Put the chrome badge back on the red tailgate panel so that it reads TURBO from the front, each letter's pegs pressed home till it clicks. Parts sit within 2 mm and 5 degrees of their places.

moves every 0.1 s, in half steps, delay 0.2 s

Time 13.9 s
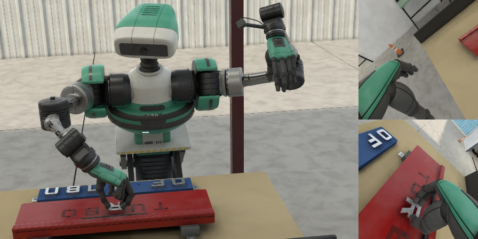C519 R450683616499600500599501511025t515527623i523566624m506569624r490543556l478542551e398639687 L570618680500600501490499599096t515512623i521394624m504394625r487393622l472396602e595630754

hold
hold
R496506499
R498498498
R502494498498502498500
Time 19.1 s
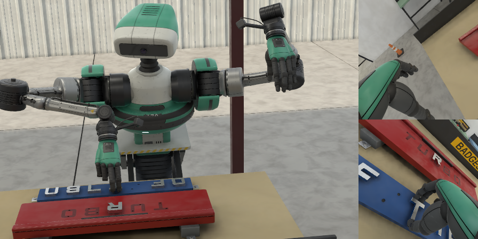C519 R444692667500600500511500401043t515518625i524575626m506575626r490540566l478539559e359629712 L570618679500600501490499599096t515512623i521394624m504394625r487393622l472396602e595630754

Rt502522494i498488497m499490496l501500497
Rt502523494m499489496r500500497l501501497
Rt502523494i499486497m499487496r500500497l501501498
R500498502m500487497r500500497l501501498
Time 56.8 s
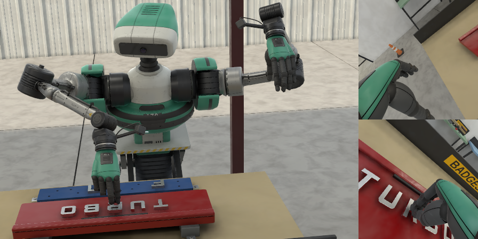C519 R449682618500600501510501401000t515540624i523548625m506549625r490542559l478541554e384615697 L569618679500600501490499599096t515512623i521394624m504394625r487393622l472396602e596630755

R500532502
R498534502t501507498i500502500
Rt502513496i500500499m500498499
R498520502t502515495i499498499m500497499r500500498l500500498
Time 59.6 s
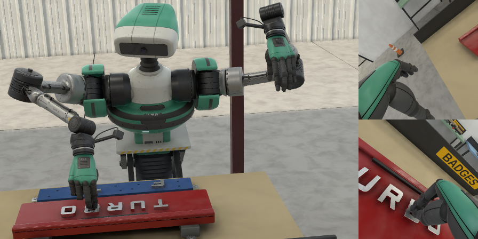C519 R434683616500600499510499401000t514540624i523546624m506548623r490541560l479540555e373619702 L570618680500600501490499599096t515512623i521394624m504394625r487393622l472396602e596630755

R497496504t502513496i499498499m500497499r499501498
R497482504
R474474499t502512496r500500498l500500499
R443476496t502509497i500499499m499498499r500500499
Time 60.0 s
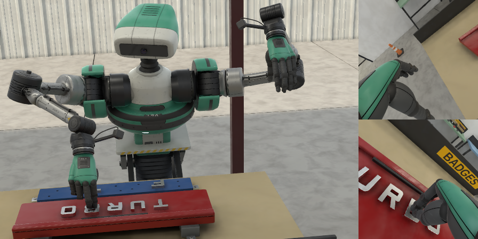C519 R434682616500600501510501401000t514541624i523547624m506549624r490543558l479541552e373620702 L570619679500600501490499599096t515512623i521394624m504394625r487393622l472396602e596630754

R422492492r500500501l501500500
R420504491r500500501l500500501
R445514493
R477518497e493500507
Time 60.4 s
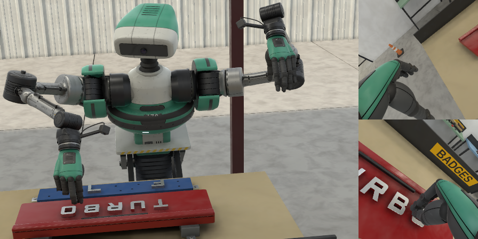C519 R420679615500600501510501401000t514541624i523547624m506549624r490542558l479541552e366622707 L569618680500600501490499599096t515512623i521394624m504394625r487393622l472396602e595630754

R498520500t502505498i500501500m501499500e502496500
R502520500t501503499i501503500m501501500r500499502l501499502e502502498
R500528502r500499503l501499503
R500532502t501508498i500501500m500499500r500499503
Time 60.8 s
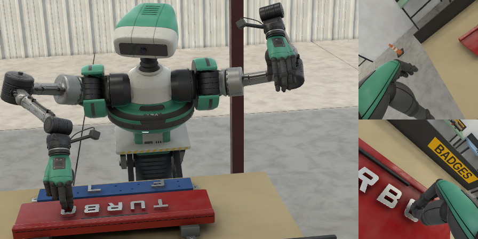C519 R417682614500600501510501401000t514540624i523547624m506549624r490542558l478541553e365622707 L570618679500600501490499599096t515512623i521394624m504394625r487393622l472396602e595630755

R498534502t502513496i499498499m500497500r499500500l501500500
R498534502m500497500r500501498l500501498
R498522502t502511496i500499499m500498500
R499510504t502509497i500501500m500500501
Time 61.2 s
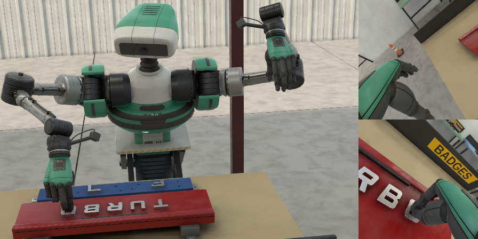C519 R418683614500600499510499401000t514540625i522546624m506547623r490542560l479541554e365623707 L570618680500600501490499599096t515512623i521394624m504394625r487393622l472396602e595630754

R499494504
R499482504t502510497m500499500
R498478502t502511496i500499499
Rt502510497r500500499
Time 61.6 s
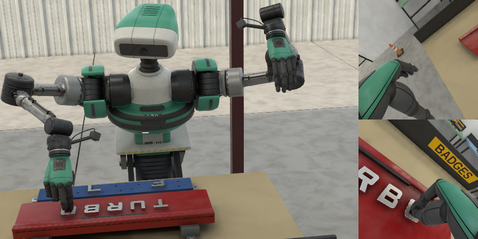C519 R417682614500600501510501401000t514540625i523547624m506548624r490542559l478541553e365623707 L569619679500600501490499599096t515512623i521394624m504394625r487393622l472396602e595630754

hold
Rt502509497i500500499
Rt501507498i500501500m499499500r500500501
R500498502t501506498i500502500m499500500l501499501
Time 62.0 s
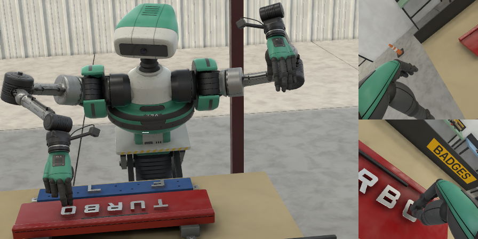C519 R417680615500600501510501401000t514541625i523547624m507549624r490542558l478541553e365622708 L570618680500600501490499599096t515512623i521394624m504394625r487393622l472396602e595630754

R501486506t501496500i502511502m500509501r500499502l500500502
R500474514t501480501i503525503m501521502r500499504l500500503
R498464531t501470500i501535501m501532501r500500504l500499505
R495460549t500474499i500525499m500526499r500501504l501498503e474488534
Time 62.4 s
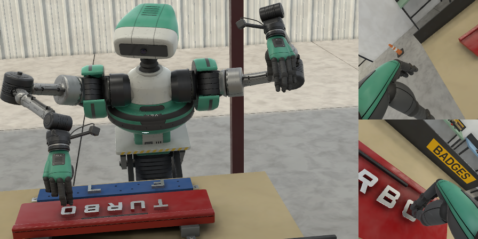C519 R417678616500600501510501401007t515535625i525556627m506558626r490541561l478541555e364622709 L569618679500600501490499599096t515512623i521394624m504394625r487393622l472396602e595630754

R491458566t500486499i498515498m500515499r500500502l501499503e466490545
R490462576r500499502
R492466574t500498500l500500501
R493474568
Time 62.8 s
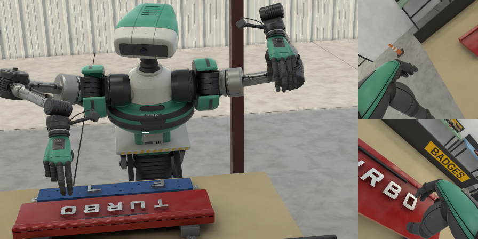C519 R416669628500600500510500401059t515510624i524583626m507584625r490541565l479539559e357621717 L569618679500600501490499599096t515512623i521394624m504394625r487393622l472396602e595630755

R495482551r500499501
R497488535
R498494518
hold
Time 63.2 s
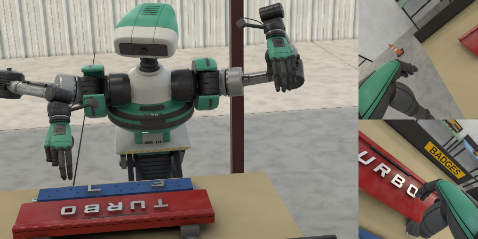C519 R415666638500600500510500401060t515509624i523584626m507584625r490540566l479539560e353623723 L569618679500600501490499599096t515512623i521394624m504394625r487393622l472396602e595630755

hold
hold
hold
hold
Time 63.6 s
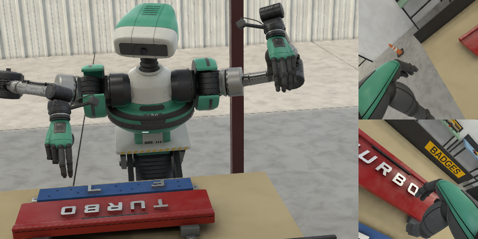C519 R415665639500600501510501401060t515509624i523584626m507584625r490540566l479539560e352623725 L569618679500600501490499599096t515512623i521394624m504394625r487393622l472396602e596630755

hold
hold
hold
hold
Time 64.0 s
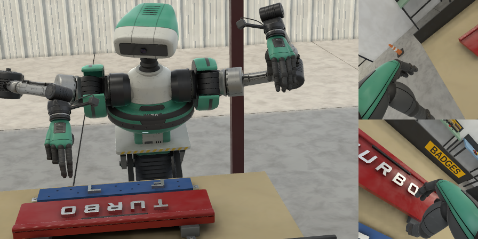C519 R415665639500600501510501401060t515509624i523584626m507584625r490540566l479539560e352623724 L569618679500600501490499599096t515512623i521394624m504394625r487393622l472396602e595630755

hold
hold
hold
hold
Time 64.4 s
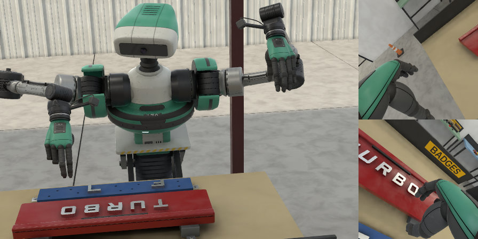C519 R415665639500600501510501401060t515509624i523584626m507584625r490540566l479539560e352623724 L569618679500600501490499599096t515512623i521394624m504394625r487393622l472396602e595630755

done
